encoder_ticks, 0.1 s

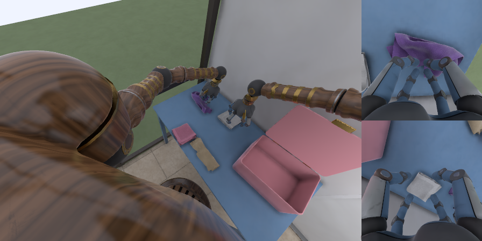R joints 15 92 -119 86 94 -61 9, 692 6 945, 0 0 -100, 49 87 0, 80, tips 0 -50 179, 50 0 179, 0 50 179, -49 0 179. L joints 31 67 -94 60 64 -82 -22, 808 284 855, -3 16 -99, -56 82 15, 21, tips 0 20 179, 22 0 179, 0 -21 179, -22 0 179. Torso joints 458. Base. Head 35 58. Camera 96 41 1683, 43 30 -85, 57 -82 0
2219,3095,695,3032,3118,1351,2150,80,0,-50,179,50,0,179,0,50,179,-49,0,179,2398,2811,979,2729,2782,1118,1794,21,0,20,179,22,0,179,0,-21,179,-22,0,179,458,0,0,2048,2447,2708

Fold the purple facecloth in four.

2219,3095,695,3032,3118,1351,2150,80,0,-50,179,49,0,179,0,50,179,-50,0,179,2364,2807,975,2680,2768,1123,1800,12,0,15,179,17,0,179,0,-16,179,-16,0,179,458,0,0,2048,2446,2708
